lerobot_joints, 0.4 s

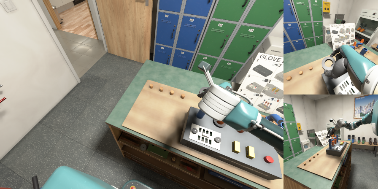R joints 63 42 -72 128 20 -103 126, 536 -90 251, 46 27 -84, 66 -74 12, 34, tips 15 12 124, 16 77 125, 6 45 63, -10 41 57, -22 42 51. Torso joints 809. Base. Camera 123 26 663, 56 25 -79, 40 -92 0
{"j1.pos": 63.5, "j2.pos": 42.4, "j3.pos": -71.8, "j4.pos": 128.5, "j5.pos": 19.8, "j6.pos": -103.1, "j7.pos": 125.9, "grip.pos": 35, "thumb_x.pos": 14.9, "thumb_y.pos": 12.1, "thumb_z.pos": 124.5, "index_x.pos": 15.6, "index_y.pos": 76.9, "index_z.pos": 125.3, "middle_x.pos": 6.3, "middle_y.pos": 44.7, "middle_z.pos": 62.9, "ring_x.pos": -9.7, "ring_y.pos": 41.4, "ring_z.pos": 56.9, "little_x.pos": -21.6, "little_y.pos": 41.7, "little_z.pos": 50.8, "t1.pos": 808.6, "forward.pos": 0.0, "left.pos": 0.0, "turn_left.pos": 0.0}

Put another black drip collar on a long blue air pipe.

{"j1.pos": 60.9, "j2.pos": 49.1, "j3.pos": -73.1, "j4.pos": 132.2, "j5.pos": 17.5, "j6.pos": -97.5, "j7.pos": 124.5, "grip.pos": 20, "thumb_x.pos": 16.1, "thumb_y.pos": 27.5, "thumb_z.pos": 122.7, "index_x.pos": 16.3, "index_y.pos": 62.3, "index_z.pos": 122.6, "middle_x.pos": 6.3, "middle_y.pos": 44.5, "middle_z.pos": 63.0, "ring_x.pos": -10.5, "ring_y.pos": 42.1, "ring_z.pos": 56.2, "little_x.pos": -21.3, "little_y.pos": 41.7, "little_z.pos": 50.6, "t1.pos": 808.4, "forward.pos": 0.0, "left.pos": 0.0, "turn_left.pos": 0.0}
